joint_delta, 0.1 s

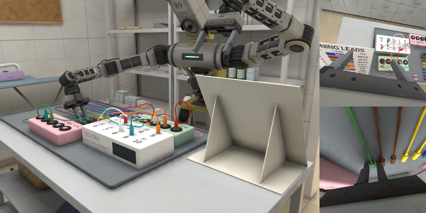R joints 67 50 -66 61 -72 78 105, 551 -302 21, 11 56 -82, -98 19 0, 21. L joints 123 62 -87 99 -85 84 25, 503 283 339, 60 -16 -79, -26 -97 0, 110. Torso joints 374. Base. Camera 1294 659 388, -78 -57 -26, -58 81 -2

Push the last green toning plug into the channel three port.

R499500500500500499500479 B500500500
